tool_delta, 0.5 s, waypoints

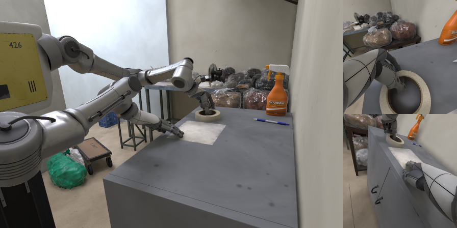R -93 339 736, -1 98 18, 97 -3 23, 40, tips 30 104 101, 29 155 104, 5 167 109, -20 157 104. L 177 314 967, 38 90 -23, -46 -4 -89, 5, tips 17 -34 122, 21 -60 123, 7 -49 68, -11 -47 60. Camera 1224, -2 30 95, 100 5 0

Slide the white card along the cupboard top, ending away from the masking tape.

R477478498503501501497t500499501i500500500m498493507r499493507 L500500501500500500503t500501500i499498500m500501500r500500500
